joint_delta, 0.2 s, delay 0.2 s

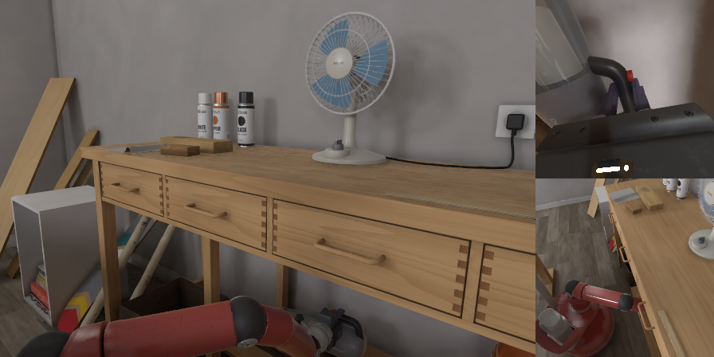R joints 84 80 36 69 136 40 -97, 487 -701 327, 75 -66 -5, 5 -3 100, 25. Torso joints 83. Camera -578 -360 1004, 98 -8 -19, -8 -100 1

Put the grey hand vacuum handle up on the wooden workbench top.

R510461500540520500493476
